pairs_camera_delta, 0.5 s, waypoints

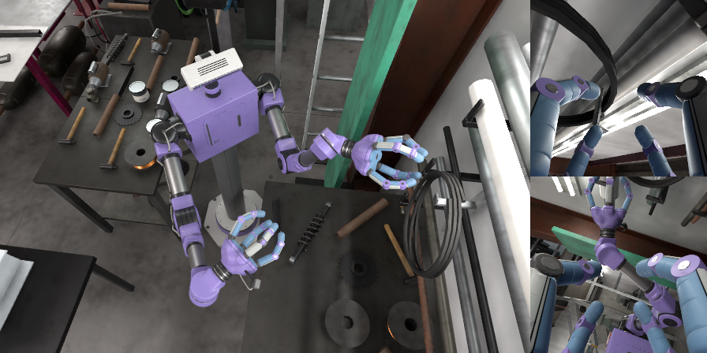R 15 154 983, 73 -67 16, -19 4 98, 69, tips 0 -44 178, 45 0 179, 0 45 179, -44 0 179. L 424 -28 894, 81 30 -50, 48 -84 27, 75, tips 0 47 179, 47 0 179, 0 -47 179, -47 0 179. Camera 2390, -1 -51 -86

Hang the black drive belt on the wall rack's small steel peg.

R: position x=+0 y=+0 z=+0 grip=+1 thumb thumb_x=+0 thumb_y=+0 thumb_z=+0 index index_x=+0 index_y=+0 index_z=+0 middle middle_x=+0 middle_y=+0 middle_z=+0 ring ring_x=+1 ring_y=+0 ring_z=+0 | L: position x=-22 y=-45 z=+43 rotation rx=+0.0 ry=-0.1 rz=-0.1 grip=+1 thumb thumb_x=+0 thumb_y=+0 thumb_z=+0 index index_x=+0 index_y=+0 index_z=+0 middle middle_x=+0 middle_y=+0 middle_z=+0 ring ring_x=+0 ring_y=+0 ring_z=+0
